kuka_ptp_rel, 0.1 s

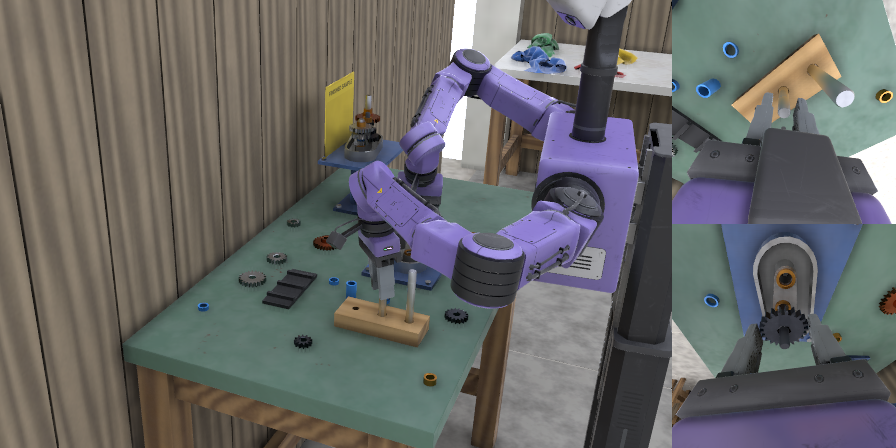R joints 114 18 74 112 72 108 -46, 377 -35 98, 4 -25 -97, 98 18 0, 59. L joints 109 75 75 127 -42 -109 -57, 380 258 90, -10 -7 -99, -58 81 0, 29. Torso joints 714. Base. Camera 96 1508 807, 26 -87 -42, -95 -30 2

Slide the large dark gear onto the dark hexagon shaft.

R: PTP_REL {A1 -0.74, A2 -0.14, A3 -0.50, A4 0.01, A5 -0.55, A6 -0.68, A7 0.56}
R: GRIP(53.7)
